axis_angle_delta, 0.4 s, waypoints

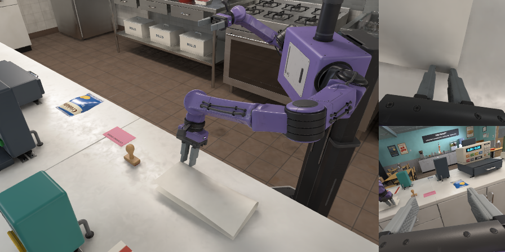R 424 -428 1188, 85 52 -7, 52 -85 -3, 94. L 562 257 927, 17 19 -97, 74 -67 0, 26. Camera 592 1000 1595, -4 -82 -58, -100 6 -2

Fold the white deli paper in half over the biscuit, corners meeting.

right position: 0.0 0.0 0.0
left position: -0.2 0.0 -2.6; rotation: 0.15 -0.93 -0.33 0.2
